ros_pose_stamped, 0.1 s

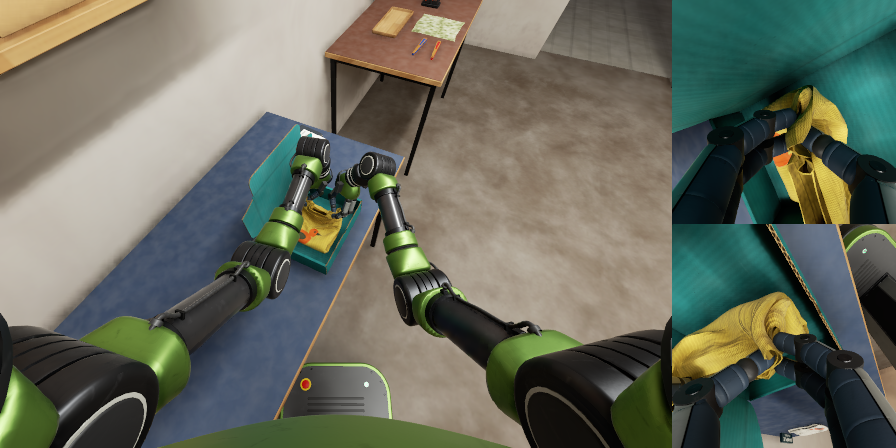R 610 -3 126, -28 28 -92, -80 -60 7, 0, tips 0 -16 144, 12 0 146, -12 -2 145. L 664 111 125, -11 46 -88, 47 -75 -46, 0, tips 0 17 143, 12 2 146, -12 3 144. Base. Head 0 58. Camera 104 0 880, 53 0 -85, 0 -100 0
right_pose: {position: {x: 0.6097, y: -0.0029, z: 0.1256}, orientation: {x: -0.872, y: 0.446, z: 0.194, w: 0.062}}
right_gripper: {position: 0.0000}
right_thumb: {thumb_x: 0.0000, thumb_y: -0.0156, thumb_z: 0.1435}
right_index: {index_x: 0.0115, index_y: -0.0003, index_z: 0.1458}
right_middle: {middle_x: -0.0115, middle_y: -0.0021, middle_z: 0.1447}
left_pose: {position: {x: 0.6644, y: 0.1106, z: 0.1250}, orientation: {x: -0.936, y: -0.250, z: -0.005, w: 0.246}}
left_gripper: {position: 0.0000}
left_thumb: {thumb_x: 0.0000, thumb_y: 0.0175, thumb_z: 0.1431}
left_index: {index_x: 0.0115, index_y: 0.0017, index_z: 0.1459}
left_middle: {middle_x: -0.0115, middle_y: 0.0027, middle_z: 0.1439}
base: {forward: 0.0000, left: 0.0000, turn_left: 0.000}
head: {pan: 0.002, tilt: 1.012}

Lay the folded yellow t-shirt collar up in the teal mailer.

right_pose: {position: {x: 0.6219, y: -0.0080, z: 0.1057}, orientation: {x: -0.863, y: 0.464, z: 0.195, w: 0.050}}
right_thumb: {thumb_x: 0.0000, thumb_y: -0.0018, thumb_z: 0.1377}
right_index: {index_x: 0.0115, index_y: -0.0134, index_z: 0.1388}
right_middle: {middle_x: -0.0115, middle_y: -0.0115, middle_z: 0.1394}
left_pose: {position: {x: 0.6769, y: 0.1053, z: 0.1049}, orientation: {x: -0.939, y: -0.249, z: -0.016, w: 0.235}}
left_thumb: {thumb_x: 0.0000, thumb_y: 0.0049, thumb_z: 0.1381}
left_index: {index_x: 0.0115, index_y: 0.0150, index_z: 0.1389}
left_middle: {middle_x: -0.0115, middle_y: 0.0113, middle_z: 0.1397}
base: {forward: -0.0001, left: -0.0001, turn_left: 0.000}
